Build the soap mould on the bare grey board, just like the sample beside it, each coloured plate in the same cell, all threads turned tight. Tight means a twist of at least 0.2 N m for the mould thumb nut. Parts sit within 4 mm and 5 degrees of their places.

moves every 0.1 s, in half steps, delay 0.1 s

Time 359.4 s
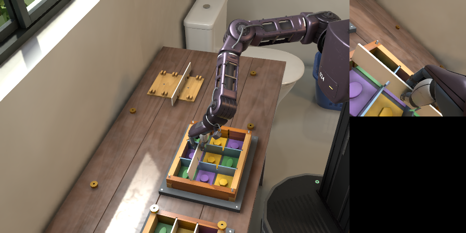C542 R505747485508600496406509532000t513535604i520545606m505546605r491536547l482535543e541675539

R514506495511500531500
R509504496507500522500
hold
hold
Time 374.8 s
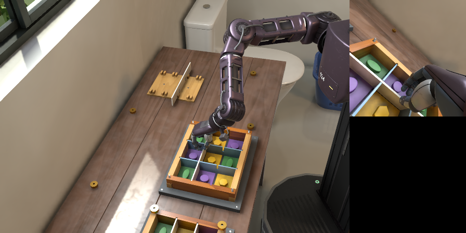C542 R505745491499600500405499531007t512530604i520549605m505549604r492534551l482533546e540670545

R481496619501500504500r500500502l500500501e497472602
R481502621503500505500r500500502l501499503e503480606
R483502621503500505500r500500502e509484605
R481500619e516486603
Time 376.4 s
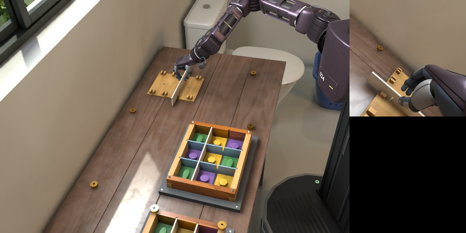C542 R490744584489599504406488531009t513528605i520550605m505550605r492534555l482532550e566680616

R497540530501500502500
R498524508
hold
hold
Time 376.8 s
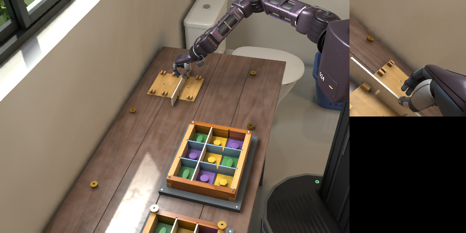C542 R489750593487599504406486531009t513528605i520550605m505550605r492534555l482532550e569683619

hold
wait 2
R499500496
hold
hold
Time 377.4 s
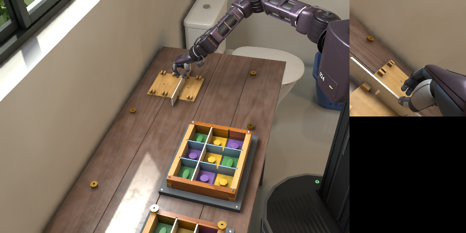C542 R489749593487599504406486531009t513528605i520550605m505550605r492534555l482532550e569683619

hold
R505526497t500496500i500504500m500504500
R507548496
R505552497
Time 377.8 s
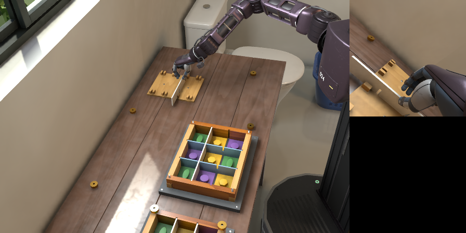C542 R489754593487599504406486531014t513526605i520553605m505553605r492534555l482532550e568685618

R502540499
R502522499
hold
hold
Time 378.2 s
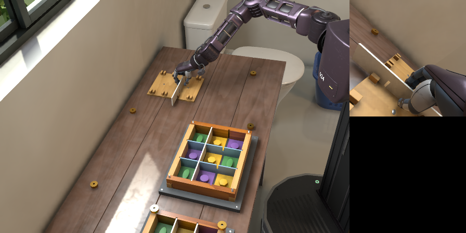C542 R490759592487599504406486531017t513525604i520554605m505554605r492534555l482532550e567687617

hold
hold
R500502500
hold
hold
R502500499
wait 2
Rt500505500i500496500m500495500
hold
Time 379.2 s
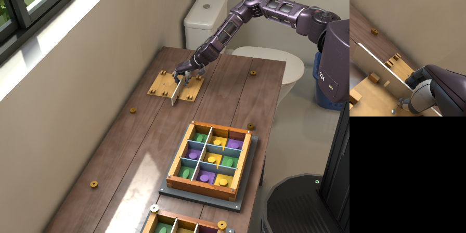C542 R490759593487599504406486531017t513524604i520554605m505554605r492534555l482532550e567687617

Rt500505500i500496500m500495500
Rt500505500i500496500m500495500
Rt500504500i500496500m500495500
Rt500505500i500496500m500495500
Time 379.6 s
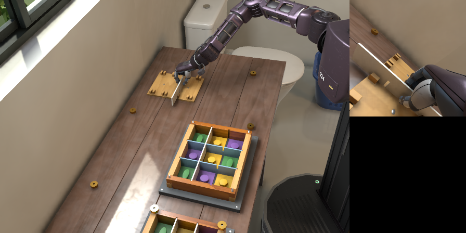C542 R490759593487599504406486531006t513530605i520550605m505548605r492534555l482532550e567687617

Ri500495500m500499500
Rt500500499i500495500
Rt501509497i499496499m500495497
Rt503526488i497490495m499486493r500500498l500501499
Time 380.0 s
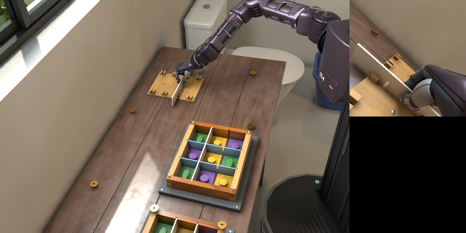C542 R490759593487599504406486531001t513532605i520546606m505546606r492534555l482532550e567687617

Rt506538477i496483490m498480488l500500498
Rt507541472i496480488m498479486r500500497
Rl501500498
Rr500500498l501500498
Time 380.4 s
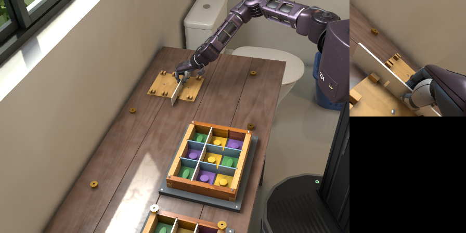C542 R490759593487599504406486531000t513535604i519545605m506545606r492534553l482533548e567687617

Rm498478485r500500498
Rr500500498l500500498
hold
Rr499500498l500500498
R500490498
